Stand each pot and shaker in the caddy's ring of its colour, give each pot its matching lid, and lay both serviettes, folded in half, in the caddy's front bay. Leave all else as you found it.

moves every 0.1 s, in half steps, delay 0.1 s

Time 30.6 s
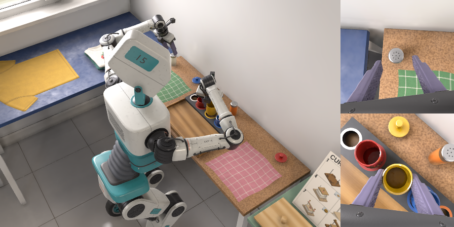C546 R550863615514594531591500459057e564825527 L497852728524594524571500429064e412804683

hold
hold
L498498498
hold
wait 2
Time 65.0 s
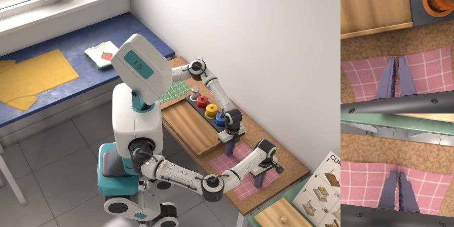C546 R596880501501600499415500448005e536814456 L567879548500600500585500553005e530795612

R502496500500500500495 L500498500500500500495
hold
R500494500 L500494500
R500492500 L500492500
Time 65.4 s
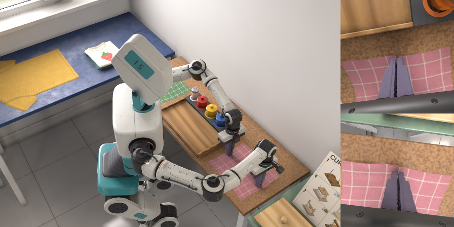C546 R596879501500600499415500447002e537814456 L567879548500600500585500553002e530794612

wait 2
R500500500
hold
R500496500 L500496500
R500476500 L500476500
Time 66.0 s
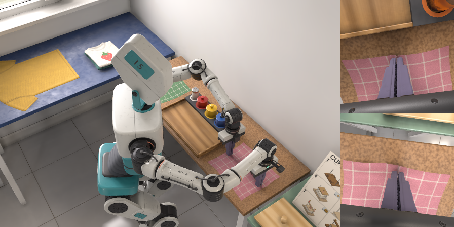C546 R596878501501600499415500448002e537813456 L567878548500600500585500553002e530794612

R500450500 L500450500
R498424500 L500424500
R500406500 L498406502e483452496
R500398500 L498398502
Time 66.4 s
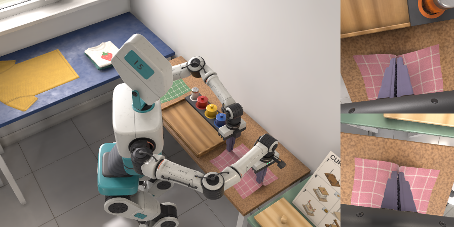C546 R596865501501600499415500448002e537807457 L567865548500600500585500553002e528786612

R496400502 L496400502
R482408514e498448516 L479410513500500504500
R461422529498500502500e492438513 L461422529
R441450546497500506500e487444510 L439452546497500504500
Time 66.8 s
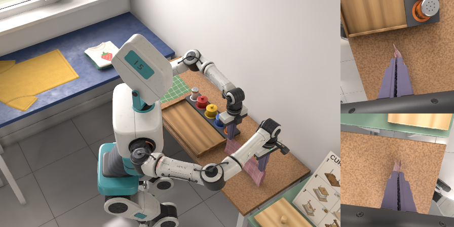C546 R593844504501600499415500448002e536795460 L564844550499600500585501553002e523777615

R425480558495498509500e489454511 L422482556495500509500
R419498563495498509500e491464511 L419498561495500511500
R419502561497500508500e496476513 L417500561495498511500
R417502561497500508500 L415502561497498508500
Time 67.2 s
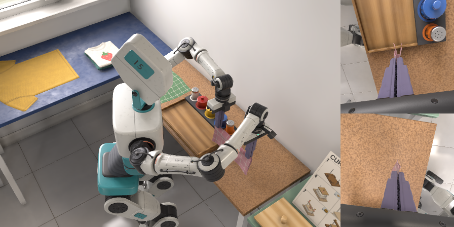C546 R577839516496600495415494447002e534786463 L548839563495600496585507553002e517773636

R417502563495498509500 L415502561497500508500
R417502563495498509500 L415502561497500510500
R417502563497500508500 L415502561495498511500
R417502563497500508500 L417502561495498511500e445512575
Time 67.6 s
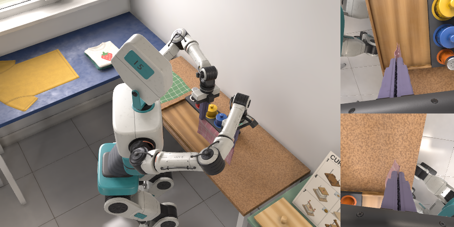C546 R559839530490599491416487447002e535784469 L529840577490599493584513553002e507775654

R417502565497500508500 L415502561497500510500
R417502565497498508500 L415502561497500508500
R417502563497498508500e503484554 L417502561495500509500
R421502560497500508500 L419502559495500511500
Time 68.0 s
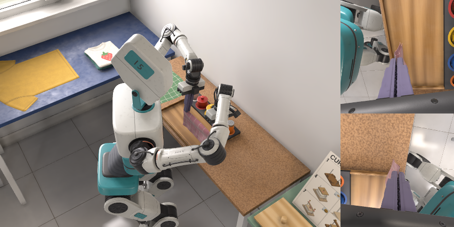C546 R541840544485598488418481446002e536781480 L511840591485598489582519553002e492780670

R427506558497500508500 L426506556497500510500
R446522551499500506500 L446524549
R469540542 L469540542500500502500
R498550534504500498500 L498548534504500498500
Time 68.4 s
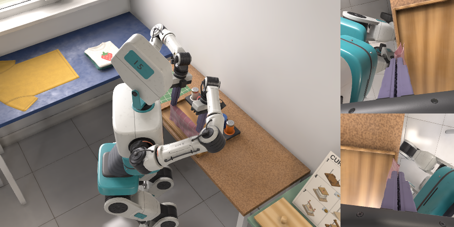C546 R527843556481597486419476447002e537781492 L497843602480597487581524553002e480790681

R524550531505500493500 L522550530505500493500
R536548528507500491500 L534548528507500491500e493516507
R538546528507500491500 L538546528507500491500
R537546526507500491500 L539544525507500489500
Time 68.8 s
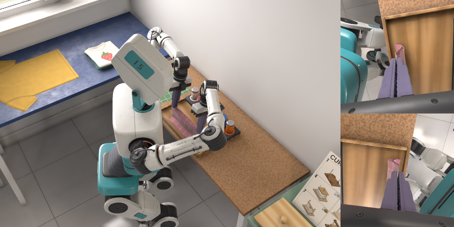C546 R532854563485598489418482446002e539786496 L502854609484598490582518554002e479795683

R539546525507500489500 L539546525507500489500
R539546525507500489500 L539546525507500489500
R539546525507500489500 L540546527507500489500
R539546525507500491500 L539546525507500489500
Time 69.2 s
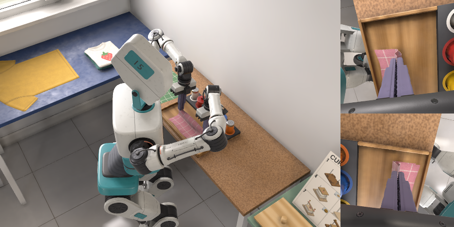C546 R541864569493600494417490446002e541791498 L511865615492600495584510554002e479799684

R537544526507500491500 L537544526505498491500
R535540522507500491500 L533538522505500491500
R529532519505500491512 L527532519505500491512
R515518510503500494500 L515518510
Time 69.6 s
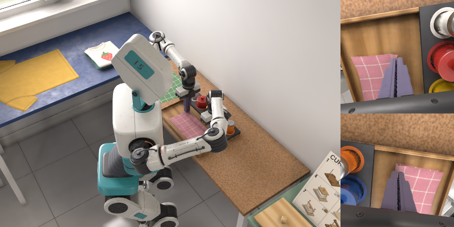C546 R549874574499600498416498446002e542796501 L518874620498600499584502555002e480802684

R504506503 L506506503
Le502494498
hold
hold
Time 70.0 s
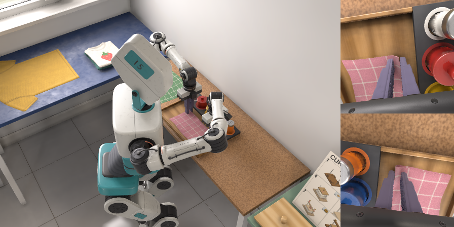C546 R550875574501600499416500445014e542796501 L520876621499600500584501555014e480802684

hold
R500500502 L500500502
R502498502
R502498502 L502498502
R504496503 L504496503
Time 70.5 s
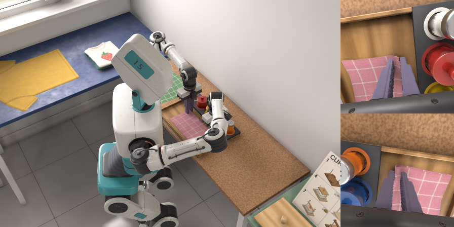C546 R550875575501600499416500445014e542796501 L520876621500600500584501555014e480802684

R509496507 L509496507
R511496509 L513496508
R513498508 L515498508
R515496508 L515496508
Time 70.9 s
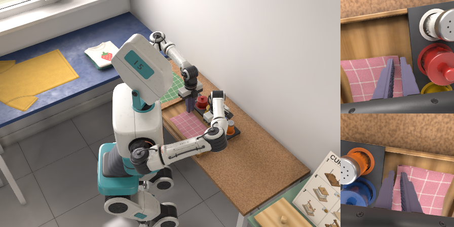C546 R552874576501600499416500445014e542796503 L522875622500600500584501555014e480802684

R511482507 L509482507
R502464504 L502464502
R496442499 L498442498
R495426495 L493426495
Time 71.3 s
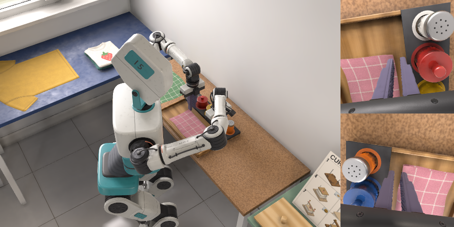C546 R554869577501600499416500445014e541793504 L524869623500600500584501555014e479800684

R491422493 L491422493e495468495
R489424493 L489426493e497466492
R491440495 L491442495
R496462497 L496462497
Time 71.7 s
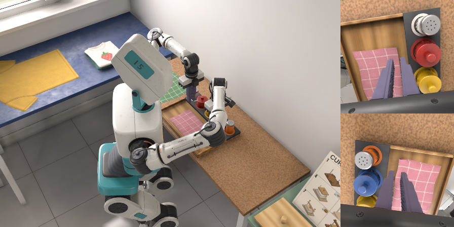C546 R552852576501600499416501445014e538785502 L522852622500600500584500555014e478794683

R498482498 L500482498
L500494500
hold
hold
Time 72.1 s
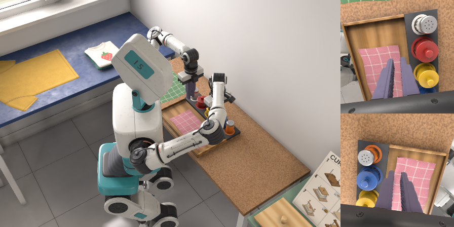C546 R552848576501600499416500445014e538784502 L522848622500600500584500555014e478793682

B500500501
B500500505
B500500514
B500500524
R500500502 B500500533
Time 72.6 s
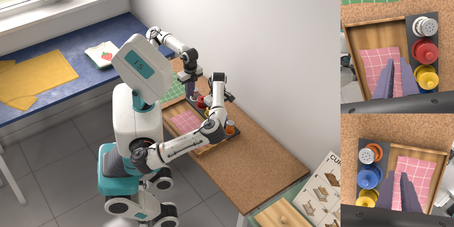C546 R551848579501600499418500443014e540784506 L519848624500600500582501557014e473793683

L498500500 B500500542
B500500550
L498500502 B500500557
B500500563
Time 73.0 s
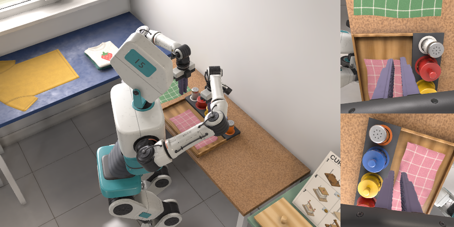C546 R546848593501600499427500432014e545784520 L508849633500600500573501568014e452793685

R498500502500498500500 B500500569
B500500574
B500500576
B500500578
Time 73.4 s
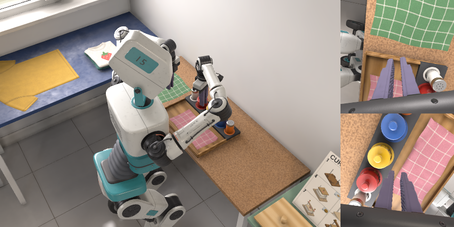C546 R534848613501600499444500417014e549785543 L489849644500600500557500582014e422793683

B500500579
B500500578
B500500576
B500500573
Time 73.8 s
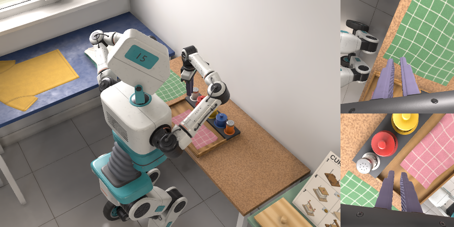C546 R516848632501600500465500406014e548785568 L465849651500600499535500594014e391793672

B500500568
B500500563
R502500500 B500500557
B500500550
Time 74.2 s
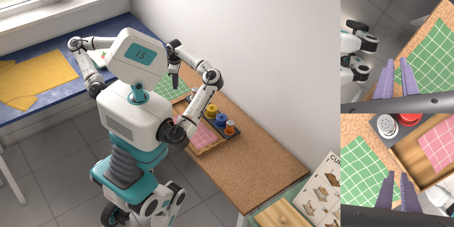C546 R498848644501600500486500401014e543785587 L444849652500600499515500599014e368793658

B500500541
B500500532
L502500500 B500500523
R502500500 B500500514
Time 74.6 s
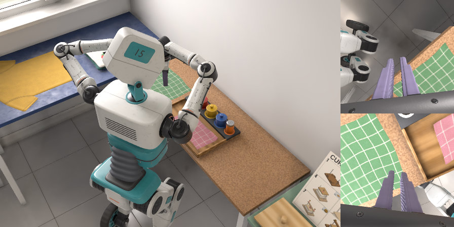C546 R487848649501600500497500400014e539785596 L432849651500600500503500600014e357793649

R502500500500502502500 L502500500
R502500500
R502500498500500500500
hold
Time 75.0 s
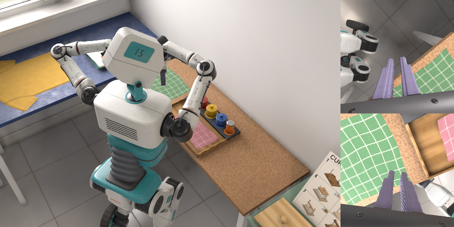C546 R486848649501600500498500400014e539785597 L430849650500600500502500600014e356793649

hold
R502504502500508500535 L510504515500508500535
R507510505500518500500 L522510533500518500500
R511516509500528500500 L534514550500528500500
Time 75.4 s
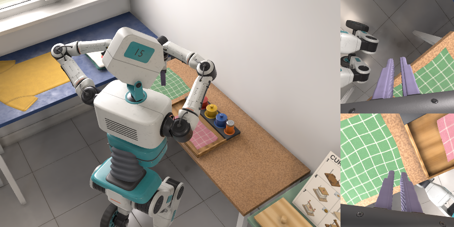C546 R486849649501600500494500400014e539785597 L432849653500600500506500600014e359793650

R511518509500534500500 L542518563500534500500
R511518511500536502500 L547520567500536500500
R513520510500536502500 L547520567502536500500e548498526
R513520508500536498500 L547518569502536500500e551494524
